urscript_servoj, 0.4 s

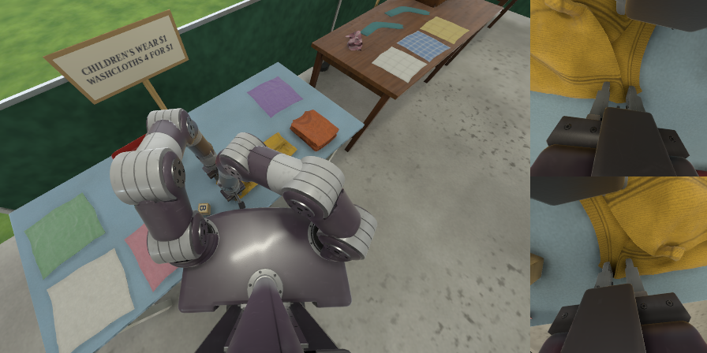R joints -56 46 44 75 -18 12 34, 293 128 17, 9 2 -100, 63 -78 4, 26. L joints 6 33 64 67 16 19 -163, 389 202 17, -5 -10 -99, -62 78 -4, 32. Torso joints 751. Base. Camera 1 -1 845, 42 -1 -91, -3 -100 0
servoj([-0.9730, 0.7998, 0.7680, 1.3075, -0.3177, 0.2091, 0.5983]) # right
rq_move(184) # right
servoj([0.1014, 0.5838, 1.1221, 1.1765, 0.2782, 0.3343, -2.8387]) # left
rq_move(168) # left
set_torso([0.751])
set_base([0.000, 0.000, 0.0000])

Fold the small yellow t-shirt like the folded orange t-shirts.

servoj([-0.9556, 0.8113, 0.7507, 1.3194, -0.2841, 0.2053, 0.5488]) # right
rq_move(207) # right
servoj([0.0877, 0.5982, 1.1162, 1.1666, 0.2799, 0.3361, -2.8266]) # left
rq_move(208) # left
set_base([0.000, 0.000, -0.0001])
